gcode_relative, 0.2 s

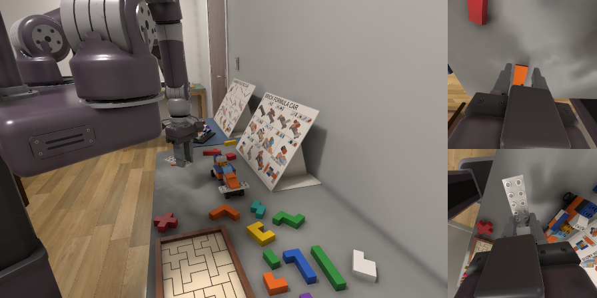R 325 11 118, -1 0 -100, 99 12 -1, 31. L 477 195 44, 0 0 -100, -70 -71 0, 45. Base. Camera -134 -589 447, 68 63 -37, 67 -74 -3

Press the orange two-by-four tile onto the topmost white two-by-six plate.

T1 G91 G1 X43.5 Y-4.0 Z12.5 A0.0 B0.0 C12.7 S0.0
T2 G91 G1 X0.3 Y-0.1 Z-0.1
